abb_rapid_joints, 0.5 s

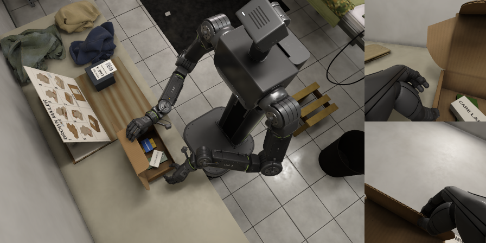R joints 9 18 -34 103 -91 -22 114, 566 -57 1048, 88 32 -34, 37 0 93, 0, tips 13 34 103, 17 43 104, 4 44 105, -11 45 103, -23 44 91. L joints 3 26 -32 113 -7 -56 94, 494 117 904, 37 -53 -76, -82 -58 0, 41, tips 13 -13 105, 18 -66 106, 3 -67 105, -11 -67 102, -23 -68 92. Torso joints 827. Base. Camera 601 325 2189, -21 -28 -94, -85 53 3
T_ROB_R: MoveAbsJ [9.0,18.3,-34.3,102.6,-90.9,-22.3,113.7], vmax, fine, tool0;
T_ROB_R: g_MoveTo 0.0;
T_ROB_R: Set_thumb [12.6,33.8,103.4];
T_ROB_R: Set_index [16.9,43.2,103.9];
T_ROB_R: Set_middle [3.9,44.4,104.7];
T_ROB_R: Set_ring [-11.2,44.5,103.4];
T_ROB_R: Set_little [-23.4,44.1,91.4];
T_ROB_L: MoveAbsJ [2.6,26.1,-31.6,113.0,-6.5,-56.3,94.1], vmax, fine, tool0;
T_ROB_L: g_MoveTo 40.9;
T_ROB_L: Set_thumb [12.8,-12.9,104.8];
T_ROB_L: Set_index [18.0,-66.2,105.6];
T_ROB_L: Set_middle [3.0,-66.6,105.1];
T_ROB_L: Set_ring [-10.6,-66.6,102.2];
T_ROB_L: Set_little [-22.8,-68.5,91.9];
Set_torso [827.0];
Set_base [0.0,0.0,0.0];

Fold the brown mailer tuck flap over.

T_ROB_R: MoveAbsJ [12.0,18.0,-37.2,94.1,-105.0,-25.6,130.0], vmax, fine, tool0;
T_ROB_R: Set_thumb [14.2,43.4,100.1];
T_ROB_R: Set_index [17.1,39.9,102.2];
T_ROB_R: Set_middle [4.5,42.4,103.3];
T_ROB_R: Set_ring [-10.6,43.8,102.8];
T_ROB_R: Set_little [-23.2,44.0,91.6];
T_ROB_L: MoveAbsJ [2.6,26.3,-31.7,112.6,-6.6,-56.0,93.8], vmax, fine, tool0;
T_ROB_L: g_MoveTo 43.0;
T_ROB_L: Set_thumb [3.8,-10.9,103.8];
T_ROB_L: Set_index [18.0,-65.6,105.6];
T_ROB_L: Set_middle [3.0,-66.7,105.1];
T_ROB_L: Set_ring [-10.5,-66.0,102.3];
T_ROB_L: Set_little [-22.9,-68.6,91.9];
Set_base [0.0,-0.2,0.0];
